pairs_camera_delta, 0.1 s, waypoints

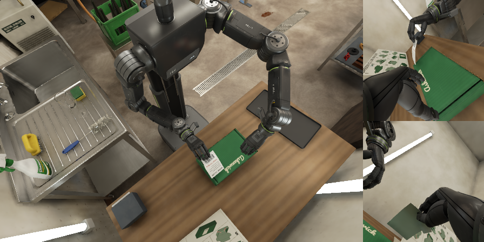R 117 158 760, 57 82 7, 19 -5 -98, 0, tips 13 33 104, 18 42 105, 3 43 105, -10 38 102, -23 40 92. L 319 109 801, 16 44 88, 80 -59 15, 68, tips 12 1 104, 18 -79 105, 3 -80 105, -10 -80 102, -23 -79 90. Base. Camera 945, -10 -42 -90

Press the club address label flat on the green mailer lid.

R: position x=+77 y=-31 z=+11 rotation rx=+0.0 ry=-0.4 rz=-0.5 thumb thumb_x=+1 thumb_y=+9 thumb_z=-3 index index_x=-1 index_y=-5 index_z=-1 middle middle_x=+0 middle_y=-2 middle_z=-1 ring ring_x=+0 ring_y=+0 ring_z=+0 little little_x=+0 little_y=+1 little_z=+0 | L: position x=-1 y=+0 z=+0 rotation rx=-0.3 ry=+0.0 rz=+0.2 grip=+1 thumb thumb_x=+0 thumb_y=+1 thumb_z=+0 index index_x=+0 index_y=+0 index_z=+0 middle middle_x=+0 middle_y=+0 middle_z=+0 ring ring_x=+0 ring_y=+0 ring_z=+0 little little_x=+0 little_y=-1 little_z=+0 | base forward=+0 left=+1 turn_left=+0.0
